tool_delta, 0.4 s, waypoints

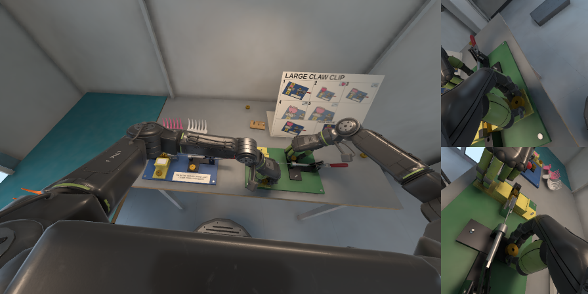R 328 576 328, -1 100 -1, -99 0 16, 17, tips 13 31 124, 24 62 125, 5 63 125, -9 40 59, -21 40 53. L 178 576 220, -1 100 0, -100 -1 6, 17, tips 18 -31 124, 24 -63 125, 5 -62 125, -10 -42 56, -22 -42 51. Base. Head 5 56. Camera 610, 0 83 56, 100 0 0

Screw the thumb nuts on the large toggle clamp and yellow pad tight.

R501501500500499539485t507531487i497484494m500485493r499501498l500502498 L498499500501500540485t500469486i497518493m500512494r500500500l500500500 B500500500
